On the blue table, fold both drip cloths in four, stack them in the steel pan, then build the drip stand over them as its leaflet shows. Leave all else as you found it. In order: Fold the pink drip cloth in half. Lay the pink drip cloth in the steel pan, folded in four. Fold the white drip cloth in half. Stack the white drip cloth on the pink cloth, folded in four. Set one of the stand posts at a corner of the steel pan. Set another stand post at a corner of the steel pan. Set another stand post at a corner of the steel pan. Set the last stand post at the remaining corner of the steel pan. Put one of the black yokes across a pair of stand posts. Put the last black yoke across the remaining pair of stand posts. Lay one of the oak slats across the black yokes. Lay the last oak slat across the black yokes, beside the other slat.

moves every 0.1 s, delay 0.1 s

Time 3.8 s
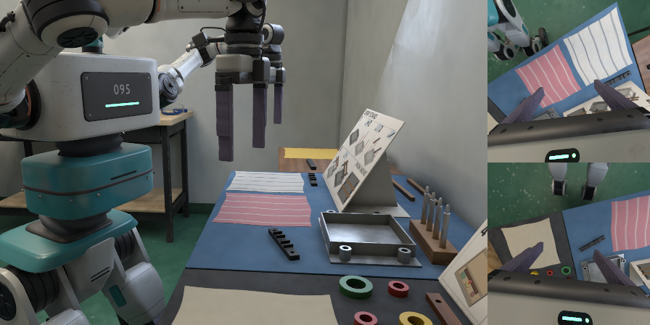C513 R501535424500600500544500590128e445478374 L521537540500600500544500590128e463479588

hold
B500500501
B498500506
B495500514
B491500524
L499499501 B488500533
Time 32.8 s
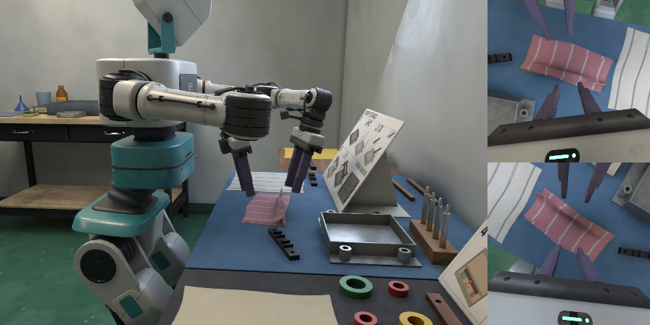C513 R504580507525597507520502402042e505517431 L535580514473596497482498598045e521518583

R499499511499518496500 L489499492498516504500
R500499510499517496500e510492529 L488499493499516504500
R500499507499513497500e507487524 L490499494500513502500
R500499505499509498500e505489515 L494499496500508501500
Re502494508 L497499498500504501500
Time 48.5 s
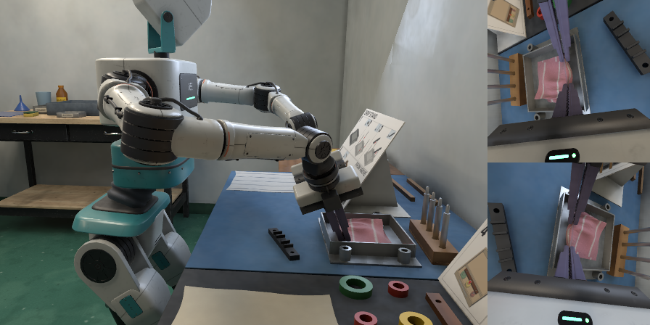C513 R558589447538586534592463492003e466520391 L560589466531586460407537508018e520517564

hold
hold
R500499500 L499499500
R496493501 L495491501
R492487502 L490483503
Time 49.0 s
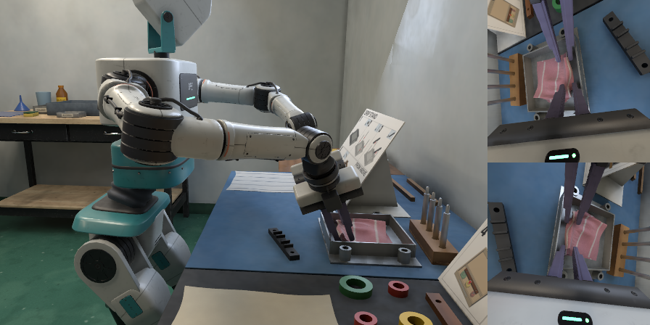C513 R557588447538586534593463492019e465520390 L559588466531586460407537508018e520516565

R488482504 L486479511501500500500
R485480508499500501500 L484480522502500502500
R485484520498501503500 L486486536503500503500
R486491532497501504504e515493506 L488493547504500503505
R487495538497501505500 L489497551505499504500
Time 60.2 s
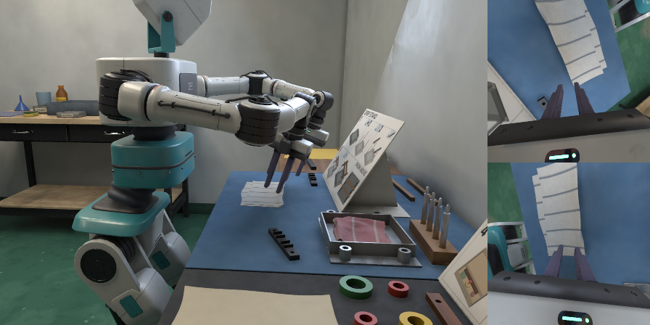C513 R521583522477595520585530457029e507522439 L544582568470595507416470545028e513506617

R486498513499517493500 L502499488492515496500
R486499514499517493503 L501499488493515496500
R488499514499517493500 L500499487493516497500
R489499514498517494504 L499499487493516498504
R490499514498517494500 L497499488493516499500
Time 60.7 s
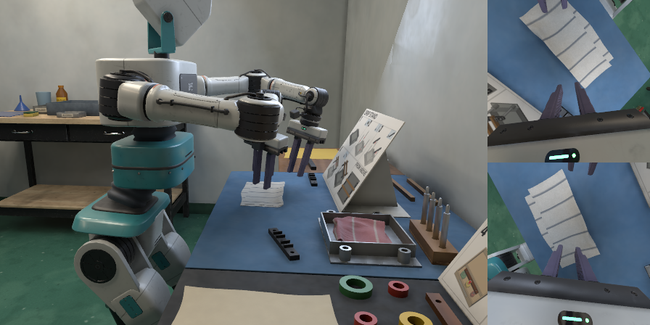C513 R513582530498598522570517431036e508519441 L545582561478598502432484571035e512506618

R491499514498517494500 L496499488494516500503
R492499514498518495500 L495499487494516500500
R492499515498518495503 L494499487494516501500
R494499514498518495500 L493499488495517502500
R495498514498518495503 L493498489495517502503
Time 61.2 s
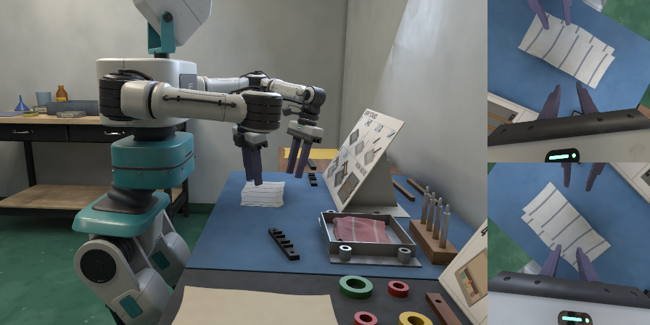C513 R508581538515598516545507411039e510516455 L542581555478598497457493590038e513508616

R496498513498518495500 L492498489496516502500
R497499513498517496500 L490499490496516503504
R498499512498517496500 L489499490497517504500e504499491
R498498511499518496504 L489499491498517503500
R499498511499518496500 L488498491498517503500
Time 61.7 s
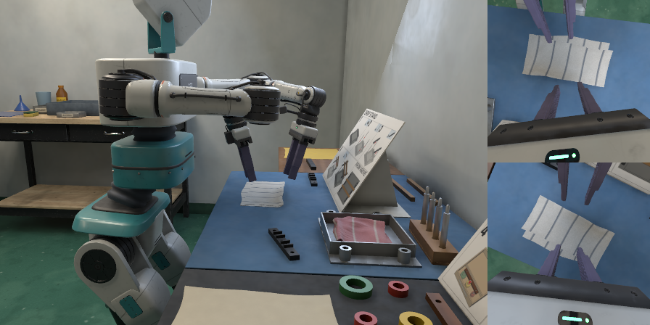C513 R507580545527596504513501401046e510515471 L537580549472596498489498599045e515508612

R500499510499517496500 L488499493499516504500
R500499507499513497500 L491499495500512503500
R500499504500509498500 L494499496500508502500
R500500502500505499500
L499500500500501500500
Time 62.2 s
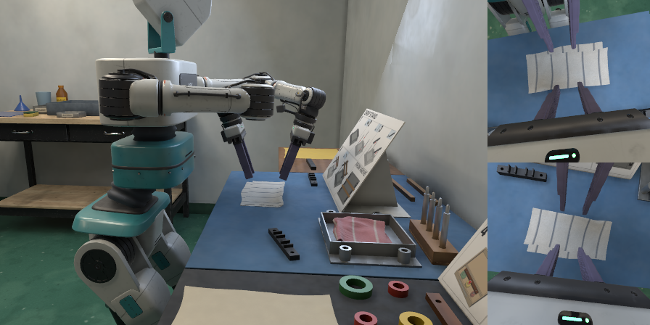C513 R506579549532595496487500401046e508514480 L532580545468595504512500599045e517509608

hold
hold
R498507500 L497507501
R496514501500499500500 L493514502
R495520502 L490520503500499501500
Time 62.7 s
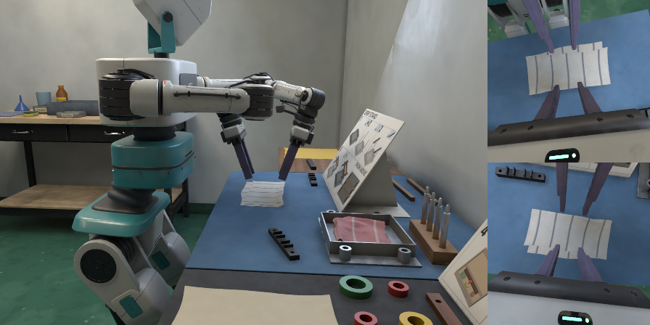C513 R506582549532595496487500401046e508516481 L531582546468595504513500599045e516510609

R495523501500499500500 L490522502
R497520501 L493521501500499500500
R498516501 L497517501
R499511500 L499512500
R500507500 L500508500
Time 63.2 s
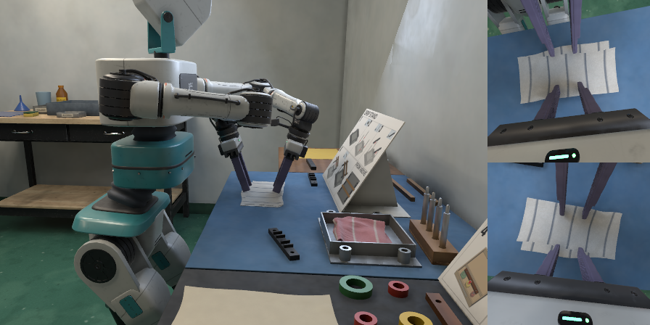C513 R504592549532595496488500401046e507520482 L528592547467594504511500599045e516515610

R500504500
hold
R500502500500499500500
R500502500500499500494 L500503500500500500494
R500503500500500500500
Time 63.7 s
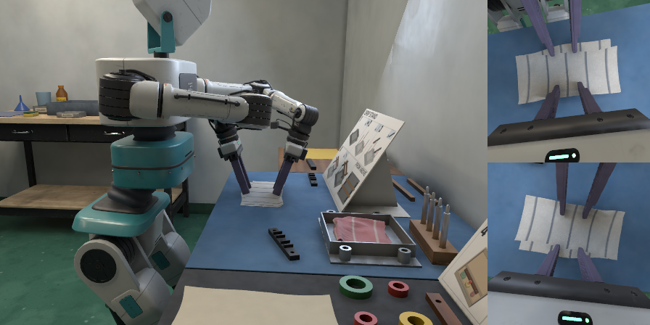C513 R504593549533594496489500401046e507521482 L528593547468595504511500599045e516516610

hold
R500503500500500501504
R500503499500500501504 L500503501500500501494
R500503499500500500504
R501503500500500500504 L500503501500500500494
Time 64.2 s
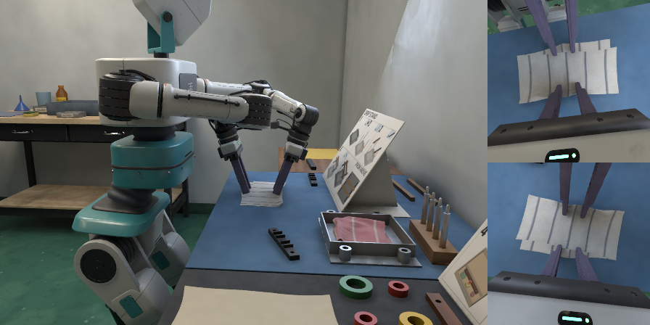C513 R504593549533594497489500401034e507521481 L528593546467594503511500599034e516516610

R501503500500500500504
R501503500500500500504 L500503501500500500494
R500503500500500500504
R500503500500500501504 L499503500500500500494
R500503500500500501504
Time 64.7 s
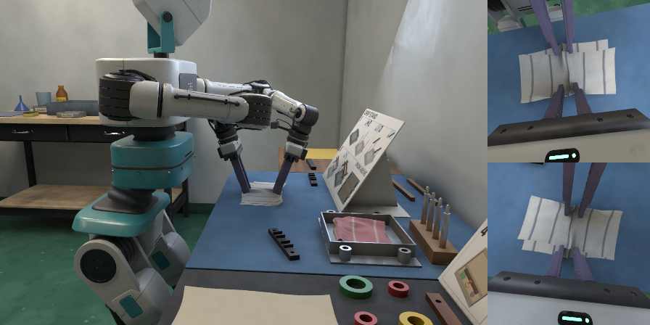C513 R504593549533594497489500401020e507521482 L528593547468595503511500599018e516516610

R500503499500500500504 L500503500500500501494
R500503499500500500504
R500503499500500501504 L500503501500500500495
hold
R500503500499500500504 L500503500500500500497
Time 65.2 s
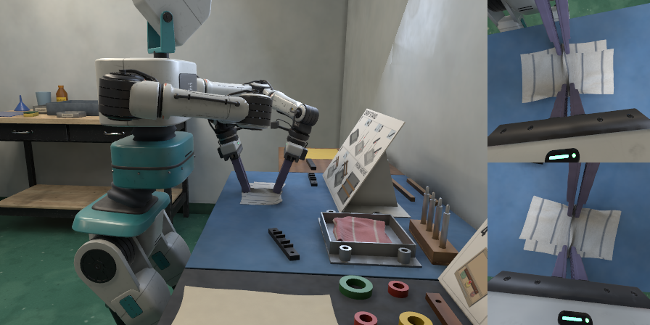C513 R504593549533594497489501401009e507521481 L528593547467594503511500599007e516516610

hold
R500503500500500501504
hold
R500503500500500500504 L500503501500500500497
R500503500500500500500
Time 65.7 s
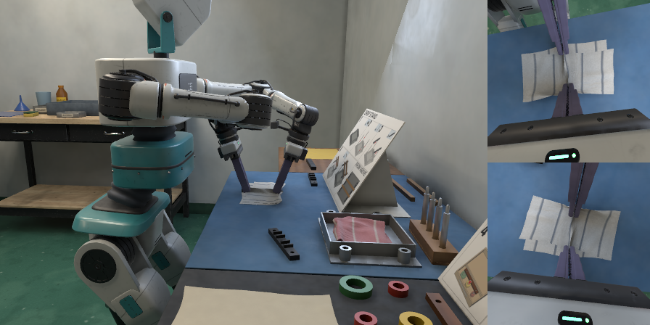C513 R504593549533594496489500401003e507521482 L528593546467594503511500599002e516516610

hold
L500503501500500500504
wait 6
R500491500 L500491501
R501479500 L500479500
R501468498500499500500 L501467499500499500500e501482501
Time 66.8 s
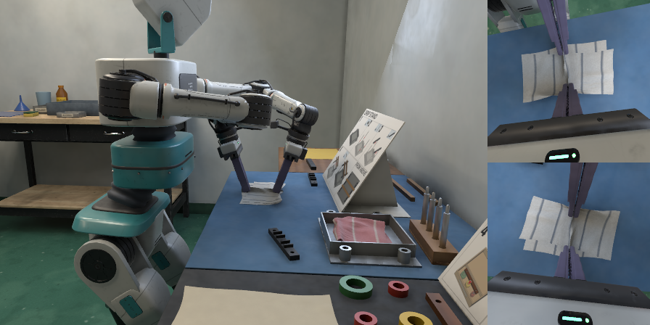C513 R504590549533594496489500401003e507519481 L528590547467595503511500599002e516514611

R502461495499498500500e502490496 L502462498500498500500e500479500
R505459491499495500500e504470490 L505459495500495501500e500479498
R508459486498492500500e504458483 L508459492499492501500e500481497
R510460480498489500500e503466474 L511460488498489500500e500483497
R513465475498487500500 L513464486498487500500
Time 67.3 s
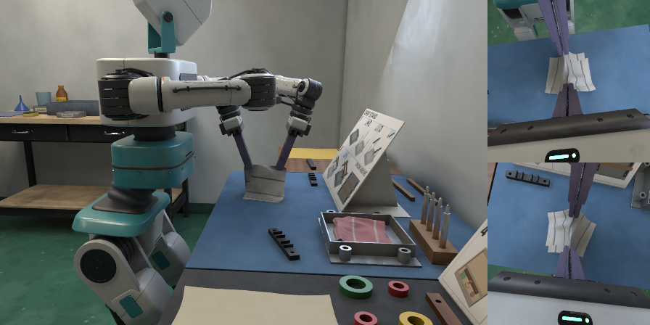C513 R507569544533594498499499400003e509503473 L530569544467594499501502600002e516503610

R518472468497485499500 L517471481497485499500
R521480463495483499500 L520479477496483498500
R523488461495482498500 L520487476496482498500
R524493461495482498500 L520492475496481498500
R525495461495482498500 L520495474495481497500
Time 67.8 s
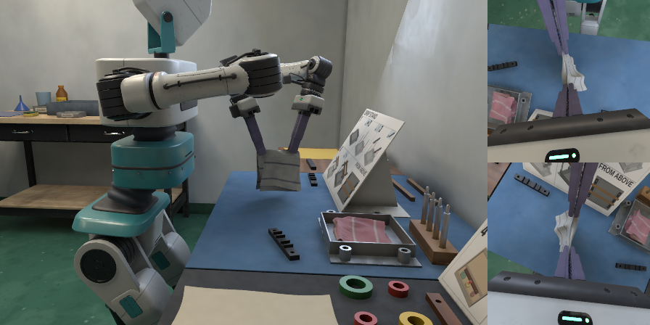C513 R518557526535593503530492405003e509499447 L540556533472595483471508595002e517499605

R525495461495482497500 L520495475495482497500
R525495461495482497500 L519495475495482497500
R526494461495481498500 L518495474496482497500
R527494461495481498500 L518495474496481497500
R528495461496482497500 L518496473495481497500
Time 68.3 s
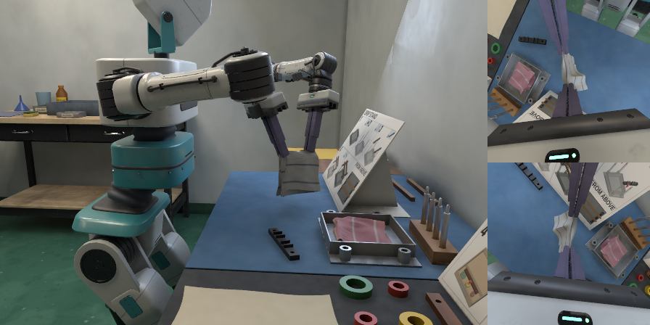C513 R532553504538592508560482422003e500501422 L551553518485594468440517578002e518498601

R529496460496482496500e477511464 L519496471495482496500
R530496458495482495500e476510467 L520496468496483495500
R531497458495483494500e476508471 L520497467496483494500
R530498459496484494500 L520498467496484493500
R530499460496485493500 L520499467496485492500
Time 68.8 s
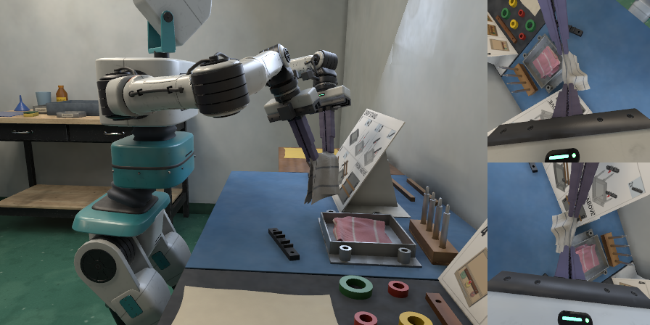C513 R549551482542590514580471447003e487506404 L562551501506591459420529553002e520496592

R530500460496486492500 L520499466496486492500
R530500460496486492500 L520500466497486492500e500492473
R531500460496486492500 L520500465497486492500e499491469
R530500461497486492500 L520500465497486492500
R530500462497486491500 L520501465497486492500
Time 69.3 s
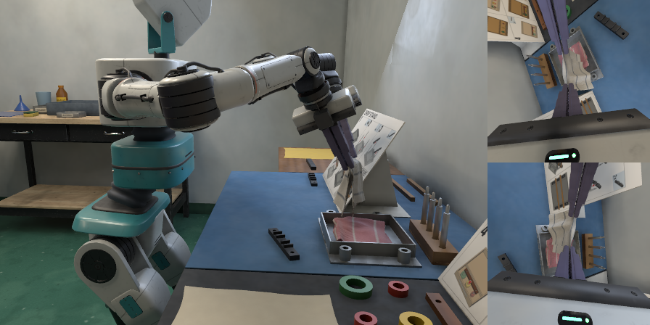C513 R566551460549584521586457472003e477510396 L573551482529586458414543528002e520493576

R531502463496487492500 L521503466497487491500
R530505465496488493500 L521506469497488492500
R525514476498492495500 L519515478498491495500
R518523487499496497500 L515524489499495497500
R504528496499498500500 L504529497500498500500
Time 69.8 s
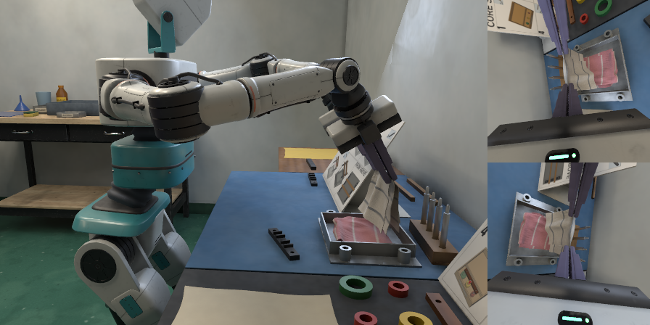C513 R581556443554579529584446491003e477515396 L583555466547580463416554508002e517497558

R491528501499500502500 L491530501500500503500
R482526502500500503500 L482528503501500504500
R478525502501500504500 L478526504501500504500
R477525502500500505500 L477525503501500504500
R477524502500500505500 L477525503501500505500
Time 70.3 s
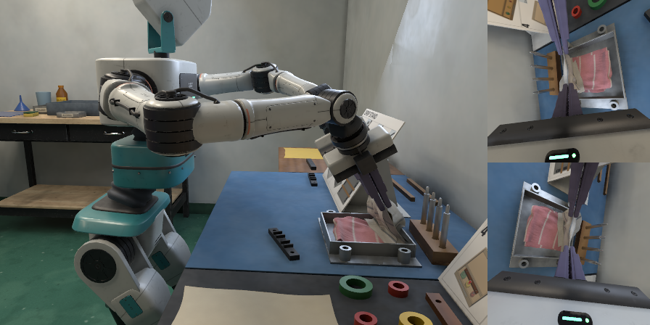C513 R574570443550582529586450492003e472519393 L576570467544582463414550508002e519502560

R477524502500500505500 L478524503501500505500
R477524502501500505500 L478523503500500505500
R480520502501500505500 L479521503500500505500
R482517501500500505500e494499497 L482517502501500505500
R484514501500500505500 L485514502501500505500
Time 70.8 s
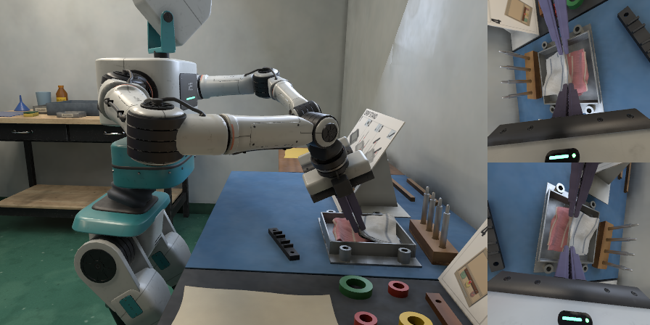C513 R563583444542586529590458492003e467520391 L564583468536586463409541508002e520506562

R486511501500500504500 L486512502501500504500
R492507501500499503500 L492507501
R498502500
L500500500500500501500
hold
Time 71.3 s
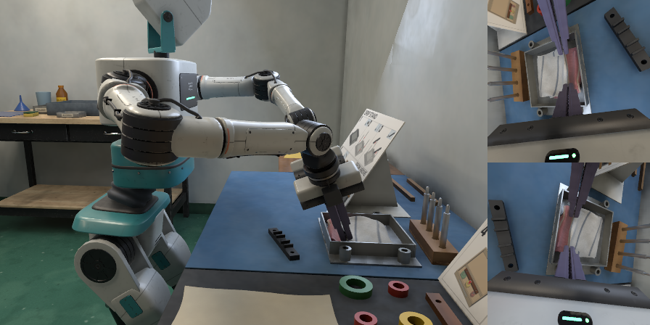C513 R558587445538588530593463492003e466521391 L560587468532588464408537509002e520507562

hold
R500500500500501500516 L500500501500500500517
hold
R500500499500500500500
R500500499
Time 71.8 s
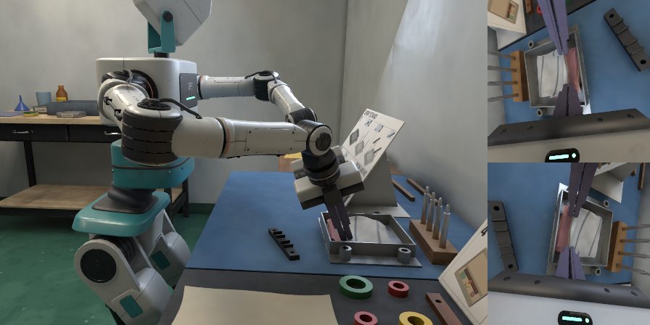C513 R558587445538588529592463492003e466521390 L560587468532588464407537509012e520507563

hold
hold
R499499501 L499499499
R494491501 L494491500
R489483500 L488482503
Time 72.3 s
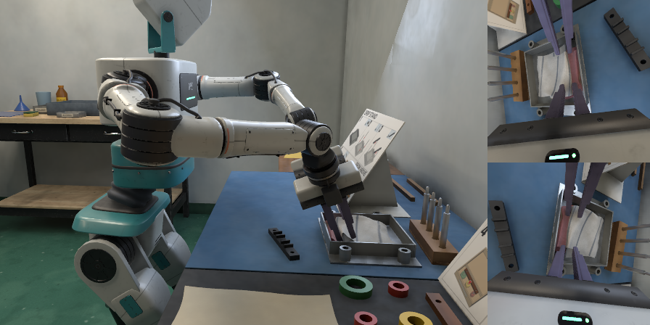C513 R557585445538588530593463492019e465520390 L559585468532588464407537508019e520506563

R480478496497499501500 L483478513503501500500
R473479490494498503500 L481479523505503501500
R466483480492497504500 L481483536507505501500e500475527
R460488473490497505504 L482488547508507501500
R458490469489497505500 L482491552509508502500
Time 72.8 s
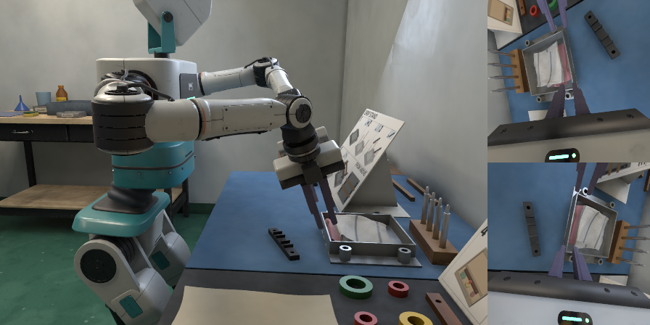C513 R541575436533592520594467499019e454515385 L549575484529591470408535518019e520494576

R458490468488496506507 L482492553510507502500
R458490467488496506500 L483492552510507502500
R458491467488497506500 L483492553510507502500
R458490467488497506500 L483491553510507502500
R458490467489496506500 L484491553510507502500e488486534
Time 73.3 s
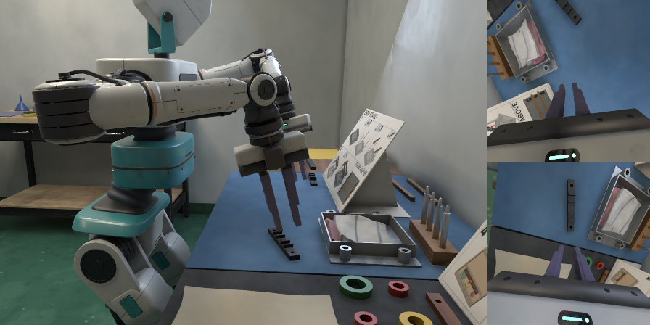C513 R518570418523597500597477512026e436511383 L539570512523596483411528536019e516487597

R458491467489496506500 L484491553510507502500e486487534
R458491468488497506503 L483491553510507502500e485491534
R458492468488497506500 L483492553510507502500e483492534
R458494467488497506500 L483492553510507502500e481493534
R458497467488497506500e463500509 L483493553510507502500e479496534
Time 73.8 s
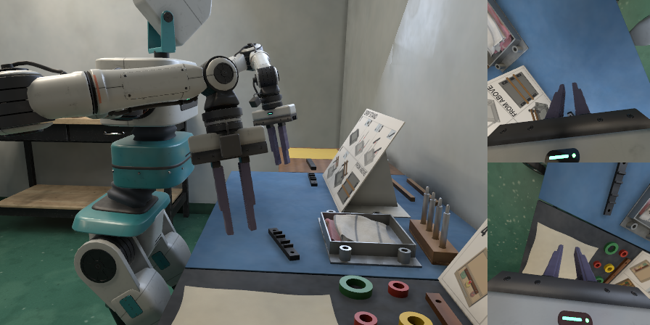C513 R495565400514597480597490522029e416508384 L530565541520598497416518552019e507481616

R460500470489497506500 L483493553510507502500e477499534
R470504477491497505500 L483494554510507502500e475501533
R480508485494498503500 L483496554510507502500e474504533
R491506493 L484498553510507502500e473508532
R498502498499500501500 L484501551510506502500e473511530
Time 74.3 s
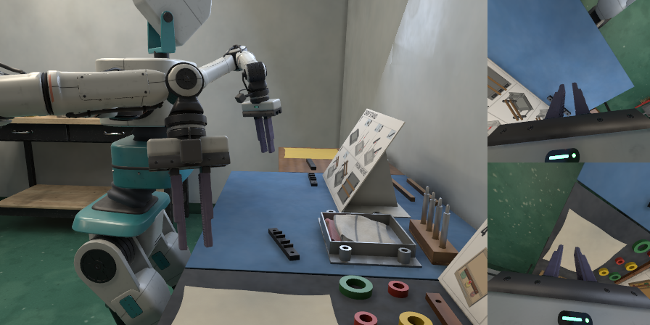C513 R481567389510594467596499527029e402508389 L520562570517598511424506565019e492483635

L488505539508505501500e479511522
R500500500 L492508526506504501500e487509514
L496506514
R500500500
hold
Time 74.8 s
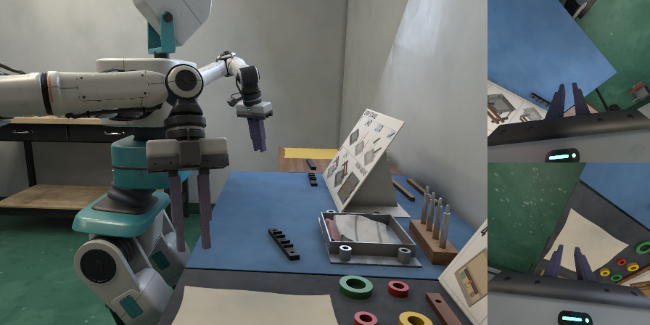C513 R481567389509594467596500527029e403508388 L516565583517597518428500569019e485488642

hold
B500500502
B500500509
B500500519
B500500530
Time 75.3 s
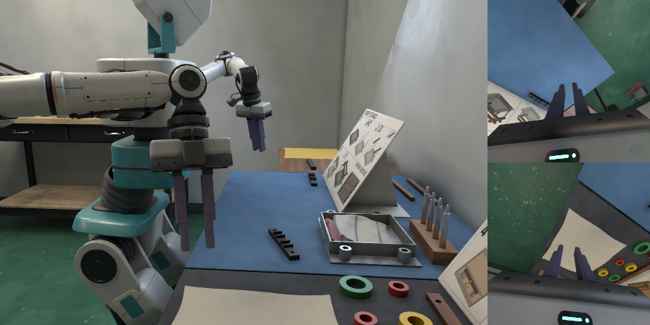C513 R484567390510594467596500529029e407508388 L514565585516597519426500567019e482488644

R501500501 L499500501 B500500539
B501500547
B501500554
B501500561
B500500568
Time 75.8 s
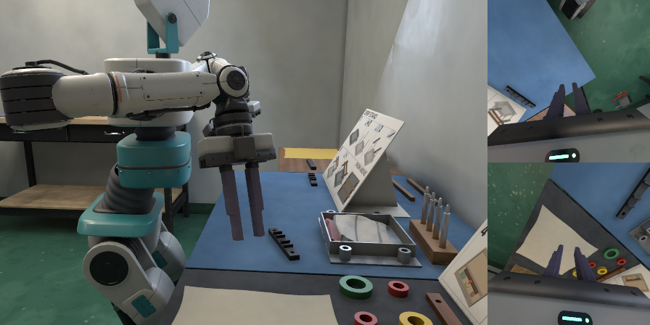C513 R509567404516594470588500547029e433508387 L501565601512597521414500552019e457488652

B500500573
R501500501 B501500576
B501500577
B501500578
B501500578
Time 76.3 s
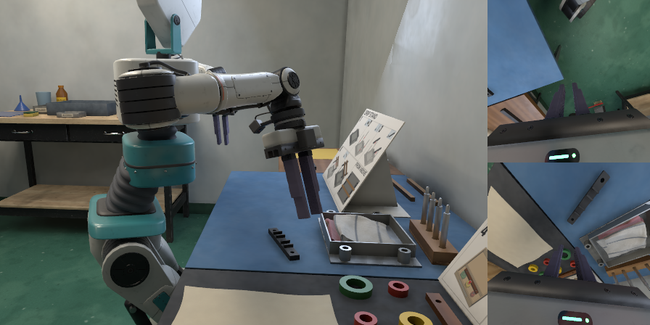C513 R540567433524594476571500570029e473508394 L475565619506597524403500525019e418488656

B501500576
B500500573
B500500569
B501500564
R500500499 B501500557
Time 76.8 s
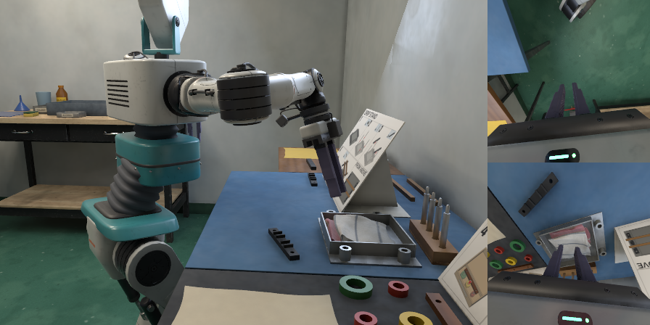C513 R560567468529594483549500587029e506508412 L447565628499597525400500497019e382488648

B500500550
B500500541
B501500532
R500500499 L501500500 B501500523
B500500513
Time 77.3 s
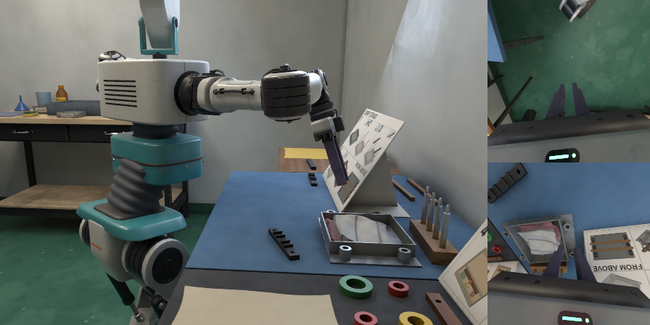C513 R566567488532594487536500593029e521508425 L431565630496597524402500483019e365488641

hold
R500500499
L501500500
hold
hold
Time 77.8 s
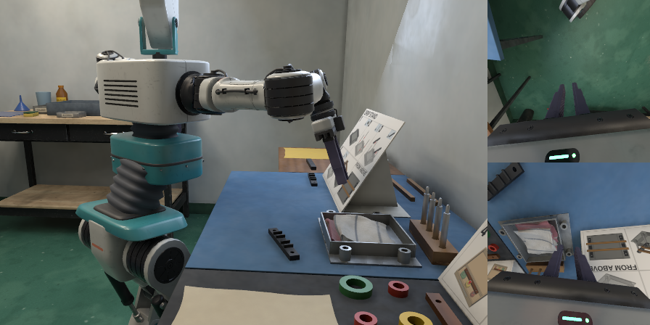C513 R567567488532594488535500594029e521508425 L431565630495597524402500482019e364488640

R509495495
R520490489
R531486483
R539483479
R542482477
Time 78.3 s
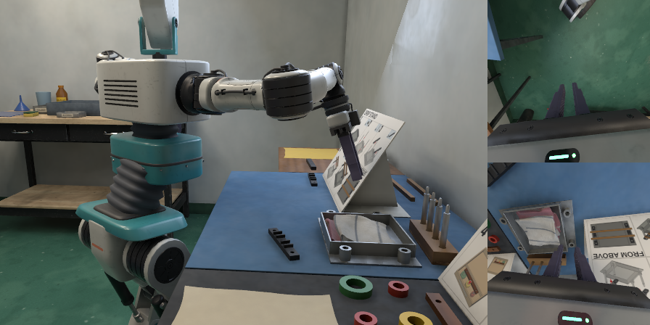C513 R579561481531594488535500594029e521507425 L430565630495597524402500482019e364488640

R543482476e508502505
R545484476500501499500e512505507
R545489476
R544498476
R541507477
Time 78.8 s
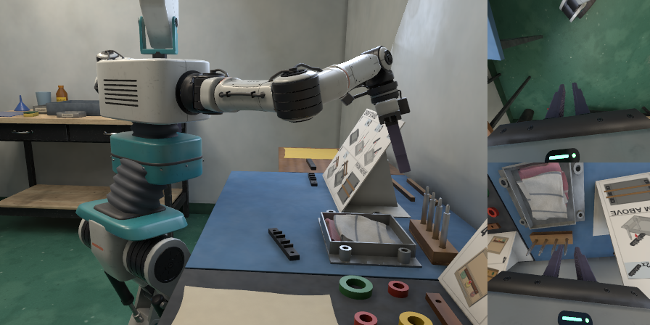C513 R604555468531594489536500593029e527508429 L430565630495597524402500482019e364487640

R529515484
R515519492
R506512498
hold
hold
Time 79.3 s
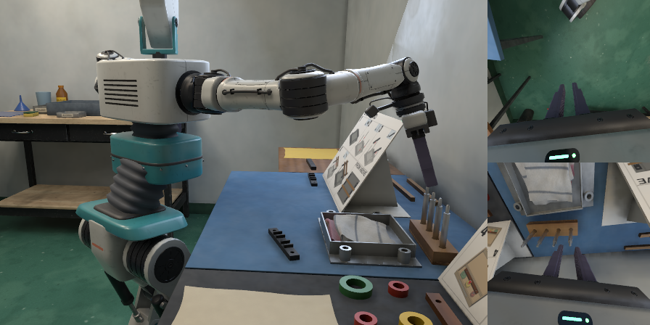C513 R612561464532594488536500593029e529508430 L430565630495597524402500482019e364487640

R500500500
R500502500
R499510500
R498518500
R498525500
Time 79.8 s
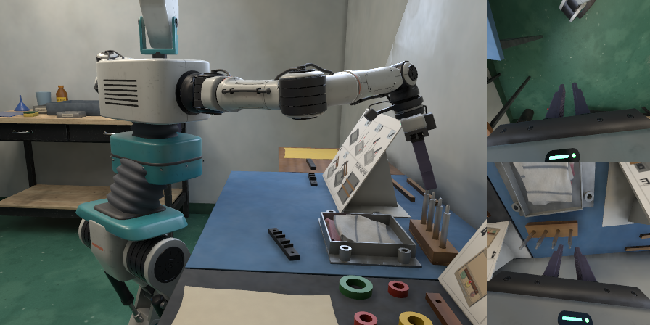C513 R612565464532594488536500593029e528508430 L430565630495597524402500482019e364487640

R499528500
R500526500
R500521500e502503501
R500511500
R500503500
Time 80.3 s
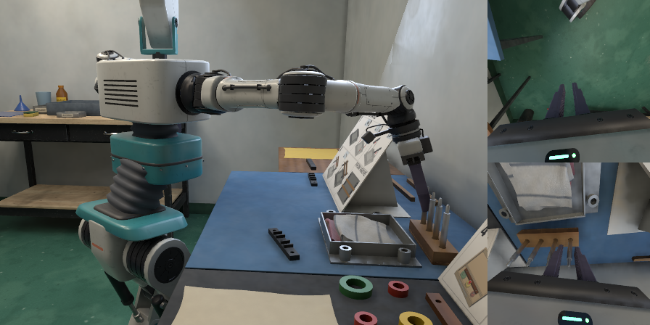C513 R612577464532594488536500593029e528508430 L430565630495597524402500482019e364488640

hold
R499500500500500500471
hold
hold
hold
hold
